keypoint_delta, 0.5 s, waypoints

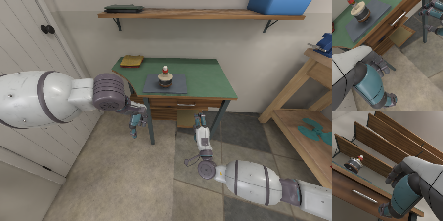R 177 552 441, -1 23 97, 0 -97 23, 59, tips 21 19 153, 30 99 154, 6 98 155. L -125 453 321, -7 97 -24, -25 -25 -94, 60, tips 22 -18 153, 30 -98 155, 6 -98 154. Base. Head 2 46. Camera 1238, 0 72 70, 100 0 0

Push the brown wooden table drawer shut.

R507497479501511499501489503t500494500i500505500m500505500 L500500500t500500500i500500500m500500500 B500500500
